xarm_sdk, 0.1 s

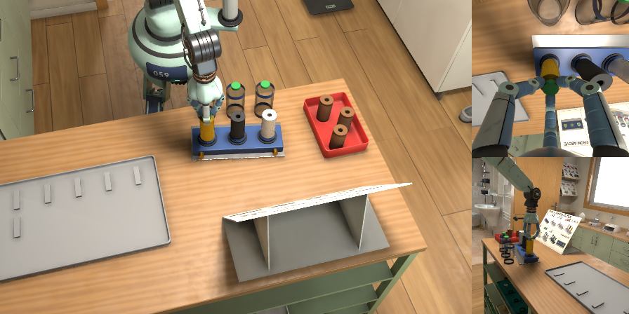R 407 198 153, 2 0 -100, 35 94 1, 23, tips 0 -19 146, 17 9 146, -18 10 146. Base. Camera 1308 360 1276, -56 -5 -83, -10 99 1
arm.set_servo_cartesian([406.9, 198.3, 152.6, 179.3, 1.2, 159.3])
arm.set_gripper_position(140)
arm.move_thumb(0.0, -18.7, 146.4)
arm.move_index(17.1, 9.3, 146.4)
arm.move_middle(-18.0, 10.5, 146.4)
base.move(0.0, 0.0, 0.0)

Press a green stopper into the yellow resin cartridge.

arm.set_servo_cartesian([406.4, 196.4, 152.6, 179.3, 1.2, 159.3])
arm.set_gripper_position(49)
arm.move_thumb(0.0, -14.0, 144.9)
arm.move_index(11.7, 6.9, 144.5)
arm.move_middle(-10.9, 7.3, 143.9)
base.move(-0.1, 0.2, 0.0)
